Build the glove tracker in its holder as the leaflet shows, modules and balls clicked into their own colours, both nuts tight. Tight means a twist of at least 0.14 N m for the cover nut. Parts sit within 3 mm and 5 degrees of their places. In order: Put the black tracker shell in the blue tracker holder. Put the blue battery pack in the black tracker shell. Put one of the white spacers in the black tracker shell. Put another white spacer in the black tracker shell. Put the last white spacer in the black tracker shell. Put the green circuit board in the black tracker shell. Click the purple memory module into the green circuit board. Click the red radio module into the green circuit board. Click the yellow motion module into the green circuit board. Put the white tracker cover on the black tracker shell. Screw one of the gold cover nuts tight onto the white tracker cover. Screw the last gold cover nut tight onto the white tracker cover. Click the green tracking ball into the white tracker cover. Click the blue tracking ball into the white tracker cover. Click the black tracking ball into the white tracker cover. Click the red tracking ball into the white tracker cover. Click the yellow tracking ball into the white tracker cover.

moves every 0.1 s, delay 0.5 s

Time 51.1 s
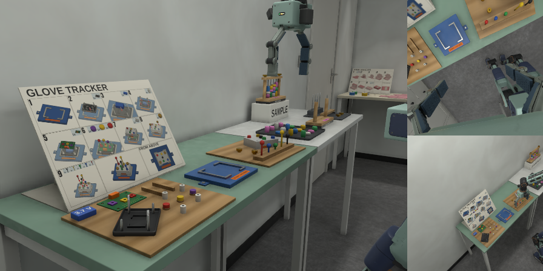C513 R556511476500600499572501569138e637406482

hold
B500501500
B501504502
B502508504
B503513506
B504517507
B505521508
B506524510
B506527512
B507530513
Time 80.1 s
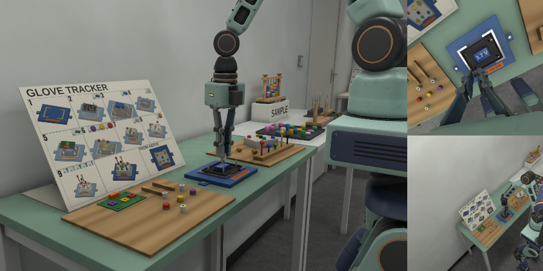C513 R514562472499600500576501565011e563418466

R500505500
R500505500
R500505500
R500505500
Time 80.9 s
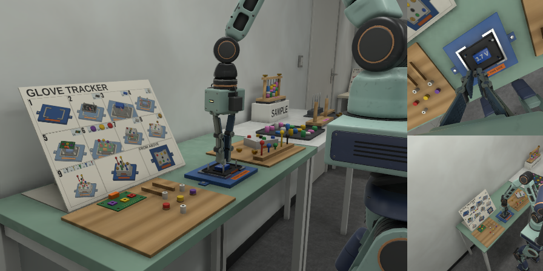C513 R514566472499600500576501565011e560420467

R500505500e498504504
R499505500
R499505500
R500505500
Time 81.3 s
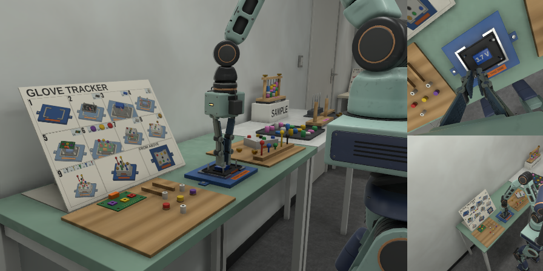C513 R514568472499600500576501565011e558422468

R500505500
R500505500
R500505500
hold
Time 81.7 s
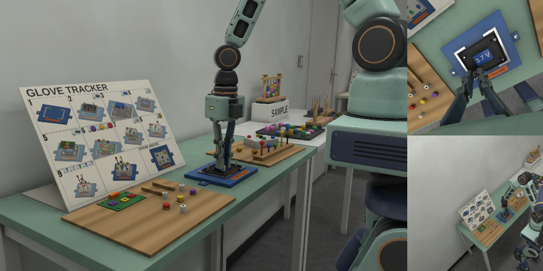C513 R514570472498600500576501565011e557423469

R500500500
hold
hold
hold
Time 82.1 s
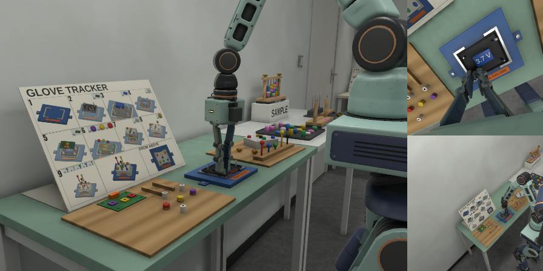C513 R514573472498600500576501565011e556424469

hold
hold
R500500500500500500514
R500500500500500500509
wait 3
R500497500
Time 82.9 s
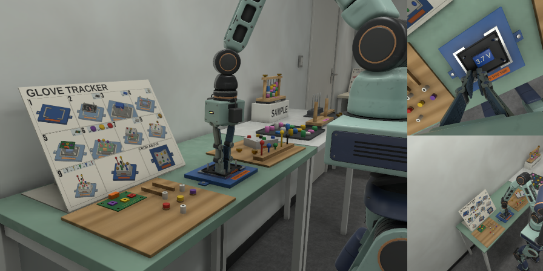C513 R513573472498600500576501565011e555425469

R500492500
R500482500
R500473500
R498475494
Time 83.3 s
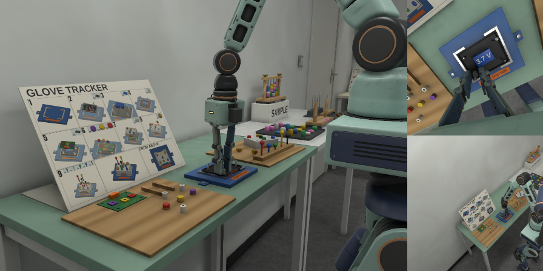C513 R513573472498600500576501565021e555424469

R495483486500500499505
R489492474
R483497463500500500500
R479500454
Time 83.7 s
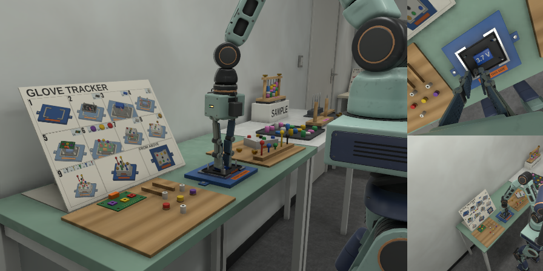C513 R513568472498600500576501565021e558422468

R477500449
R477500448500500500500e478504480
R477500448e479505481
R477503448e477507480
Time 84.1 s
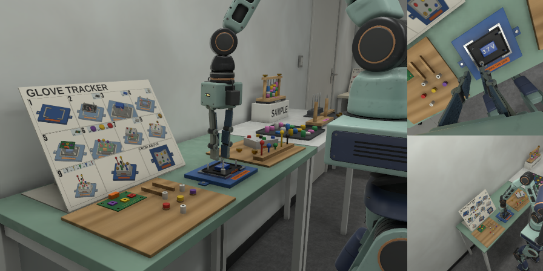C513 R510561464498600500576501565026e561418463

R477506448e475510478
R479513455e473514479
R482520462e471518481
R488520474e477515486
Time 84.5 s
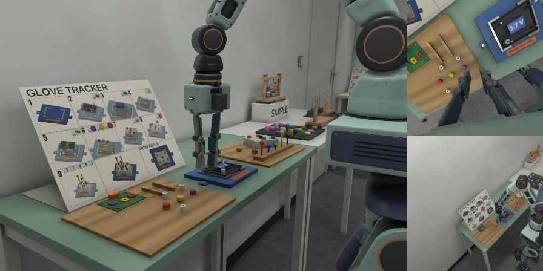C513 R501561442499600501576500565026e552418453

R494514486500500501500e487509492
R498508495
hold
hold
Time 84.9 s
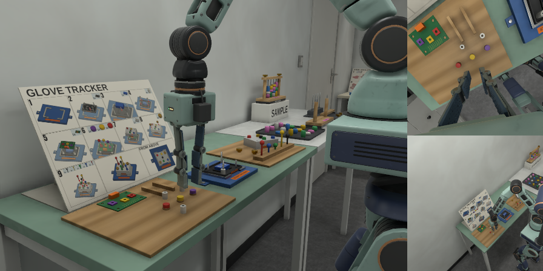C513 R492565421499600501576500565026e541423444

hold
hold
R500505499499500500500
R501509499499500499500
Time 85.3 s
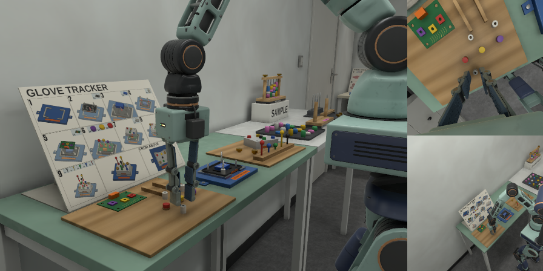C513 R489571415499600501576500565026e534428439

R501510500
R500508500
R500505500
hold
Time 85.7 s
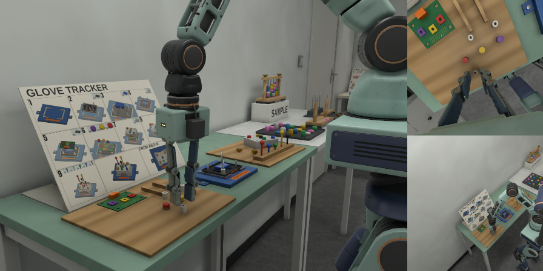C513 R489571415498600501576501565026e534428439

hold
R500500500500499500474
hold
hold
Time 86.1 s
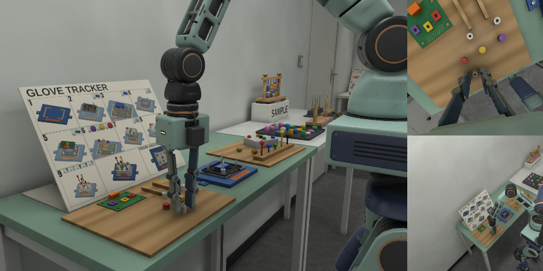C513 R490575415499600500576500565026e532430439

hold
hold
hold
hold
hold
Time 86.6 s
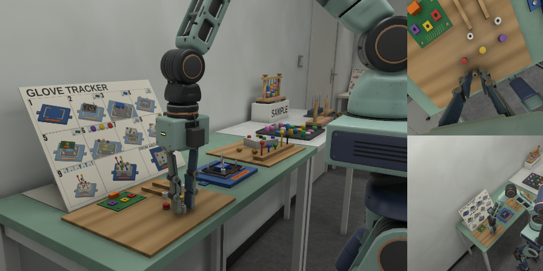C513 R490575415499600500576500566018e531431439

R500495500
R501488501
R503475509
R506465519
